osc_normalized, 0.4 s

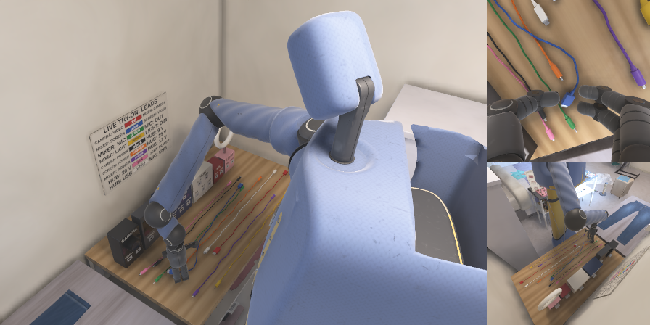R 534 -249 37, 11 -18 -98, -60 78 -21, 29, tips 0 -26 158, 15 25 160, -15 25 160. Base. Camera 96 514 1234, 19 -76 -61, -96 -28 4

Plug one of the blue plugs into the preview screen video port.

[0.042, 0.026, -0.001, -0.019, -0.054, -0.410, 0.62, 0.000, 0.000, 0.000, 0.000, 0.000, 0.000, 0.000, 0.000, 0.000, 0.000, 0.000, 0.000]
